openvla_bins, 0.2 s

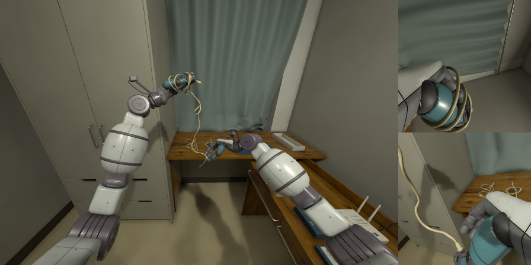R 56 136 764, -72 68 17, -14 -38 91, 36, tips 22 30 153, 30 86 155, 6 86 154. L -35 -242 577, 91 -35 -23, -9 39 -92, 0, tips 14 -49 154, 30 -59 154, 5 -62 155. Base. Head 0 23. Camera 769, 0 -92 -39

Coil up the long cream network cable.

126 130 126 114 134 142 77 128 128 128 128 128 128 128 128 128 128 128 128 128 128 128 0 128 128 128 128 128 128 128 128 128 128 128 128 128 128
